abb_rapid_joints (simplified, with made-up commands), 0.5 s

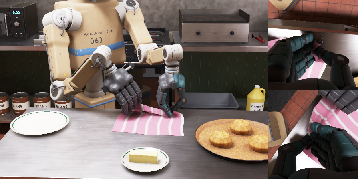R joints 22 15 117 41 -112 36, 516 -158 954, 25 39 -88, 96 -18 19, 0, tips 0 -17 180, 43 3 183, 14 3 183, -14 3 183, -43 3 183. L joints 60 -11 55 2 -109 -105, 632 -13 926, 0 0 -100, 64 77 0, 0, tips 0 16 178, 43 -10 183, 14 -10 183, -14 -10 183, -43 -10 183. Torso joints 544. Camera 1706 -1188 1592, -70 62 -34, 67 75 -1
T_ROB_R: MoveAbsJ [22.5,15.1,116.6,40.8,-112.1,36.1], v10, fine, tool0;
T_ROB_R: g_MoveTo 0.0;
T_ROB_R: Set_thumb [0.0,-16.8,180.0];
T_ROB_R: Set_index [42.7,3.2,183.4];
T_ROB_R: Set_middle [14.2,3.3,183.4];
T_ROB_R: Set_ring [-14.2,3.3,183.4];
T_ROB_R: Set_little [-42.7,3.2,183.4];
T_ROB_L: MoveAbsJ [59.6,-10.7,55.0,1.6,-109.3,-105.5], v10, fine, tool0;
T_ROB_L: g_MoveTo 0.0;
T_ROB_L: Set_thumb [0.0,15.5,178.2];
T_ROB_L: Set_index [42.7,-10.3,182.7];
T_ROB_L: Set_middle [14.2,-10.3,182.7];
T_ROB_L: Set_ring [-14.2,-10.3,182.7];
T_ROB_L: Set_little [-42.7,-10.3,182.7];
Set_torso [544.0];

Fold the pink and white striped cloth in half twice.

T_ROB_R: MoveAbsJ [22.5,15.1,116.6,40.8,-112.2,36.2], v10, fine, tool0;
T_ROB_R: g_MoveTo 0.4;
T_ROB_R: Set_thumb [0.0,5.2,169.7];
T_ROB_R: Set_index [42.7,-6.7,178.9];
T_ROB_R: Set_middle [14.2,-6.7,178.9];
T_ROB_R: Set_ring [-14.2,-6.7,178.9];
T_ROB_R: Set_little [-42.7,-6.7,178.8];
T_ROB_L: MoveAbsJ [59.6,-10.3,54.8,2.1,-109.2,-105.7], v10, fine, tool0;
T_ROB_L: g_MoveTo 50.5;
T_ROB_L: Set_thumb [0.0,42.7,180.5];
T_ROB_L: Set_index [42.7,-33.1,183.1];
T_ROB_L: Set_middle [14.2,-34.0,183.1];
T_ROB_L: Set_ring [-14.2,-34.0,183.1];
T_ROB_L: Set_little [-42.7,-34.4,183.1];
